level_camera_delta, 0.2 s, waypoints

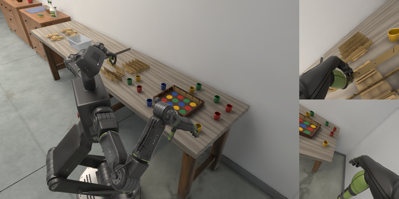R 143 719 650, 0 100 0, 93 0 38, 96, tips 15 -12 123, 21 106 124, 4 106 125, -13 107 122, -28 104 102. L -333 908 1687, 0 100 0, -74 0 -67, 0, tips 15 -40 124, 24 -52 126, 6 -53 125, -11 -43 56, -22 -42 51. Base. Camera 1012, 0 62 79, 100 0 0

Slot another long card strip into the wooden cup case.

R500500500500500500500 L588490436500501499500t502484494i497509496m500508496r500500500l500500500 B500500500
